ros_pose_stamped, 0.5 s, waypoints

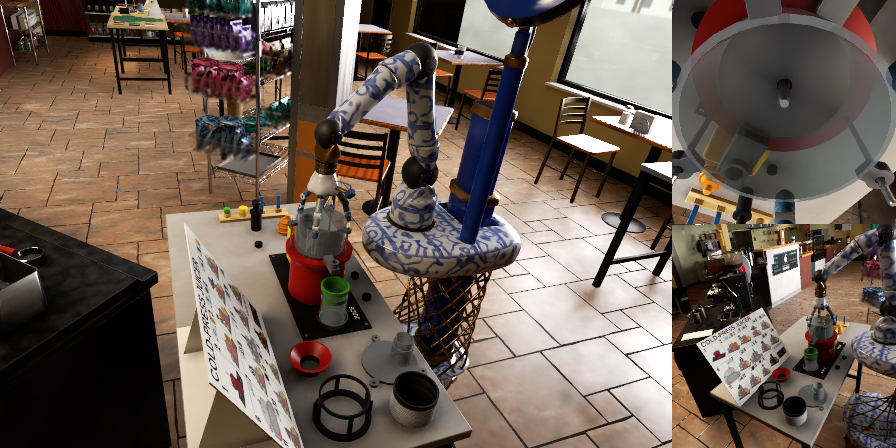R 403 81 245, 0 0 -100, 100 0 0, 142, tips 0 -80 147, 69 41 147, -67 40 147. Base. Camera 803 1134 878, -34 -80 -50, -94 34 9
pose: {position: {x: 0.4030, y: 0.0814, z: 0.2455}, orientation: {x: 0.706, y: 0.708, z: 0.000, w: 0.001}}
gripper: {position: 0.1421}
thumb: {thumb_x: 0.0000, thumb_y: -0.0803, thumb_z: 0.1471}
index: {index_x: 0.0691, index_y: 0.0407, index_z: 0.1469}
middle: {middle_x: -0.0672, middle_y: 0.0396, middle_z: 0.1468}
base: {forward: 0.0000, left: 0.0000, turn_left: 0.000}

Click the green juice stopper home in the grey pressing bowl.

pose: {position: {x: 0.4031, y: 0.0811, z: 0.2777}, orientation: {x: 0.709, y: 0.705, z: 0.000, w: -0.004}}
gripper: {position: 0.1414}
thumb: {thumb_x: 0.0000, thumb_y: -0.0811, thumb_z: 0.1472}
index: {index_x: 0.0701, index_y: 0.0407, index_z: 0.1471}
middle: {middle_x: -0.0703, middle_y: 0.0409, middle_z: 0.1469}
base: {forward: -0.0001, left: 0.0003, turn_left: 0.000}
